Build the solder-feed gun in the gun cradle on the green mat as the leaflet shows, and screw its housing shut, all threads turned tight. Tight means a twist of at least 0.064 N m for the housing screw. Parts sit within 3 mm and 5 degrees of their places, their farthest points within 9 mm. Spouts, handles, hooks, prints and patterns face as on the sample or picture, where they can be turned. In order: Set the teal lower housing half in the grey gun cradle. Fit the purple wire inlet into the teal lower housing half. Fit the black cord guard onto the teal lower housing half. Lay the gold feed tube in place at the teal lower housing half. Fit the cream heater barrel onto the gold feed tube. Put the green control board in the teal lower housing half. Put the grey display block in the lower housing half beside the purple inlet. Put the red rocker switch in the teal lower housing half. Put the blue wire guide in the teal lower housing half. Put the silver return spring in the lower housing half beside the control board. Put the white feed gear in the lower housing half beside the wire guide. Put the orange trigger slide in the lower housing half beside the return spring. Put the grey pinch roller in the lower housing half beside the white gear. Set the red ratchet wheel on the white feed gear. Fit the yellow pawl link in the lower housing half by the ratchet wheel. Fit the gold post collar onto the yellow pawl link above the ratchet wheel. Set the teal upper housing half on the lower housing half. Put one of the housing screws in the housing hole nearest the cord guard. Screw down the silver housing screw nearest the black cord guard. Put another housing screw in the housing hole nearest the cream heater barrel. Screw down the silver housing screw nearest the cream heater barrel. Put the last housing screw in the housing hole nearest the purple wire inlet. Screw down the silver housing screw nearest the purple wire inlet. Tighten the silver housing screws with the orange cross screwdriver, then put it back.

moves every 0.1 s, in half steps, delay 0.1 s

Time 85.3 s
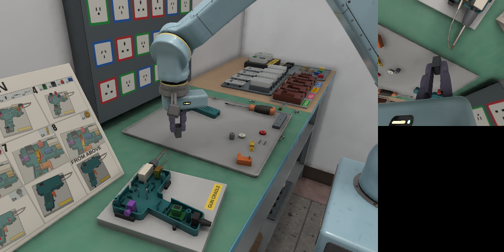C527 R484579388500600501401500486014e551484378

R438502389500556500500
R439502387499550502500
R438506390499538502500
R444514400500526500500
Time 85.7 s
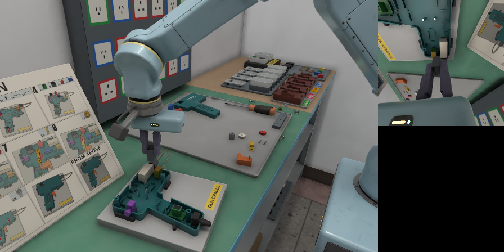C527 R471579363500600501403500525014e542492362

R459522427500514500500
R475526454
R490516483
R497508495
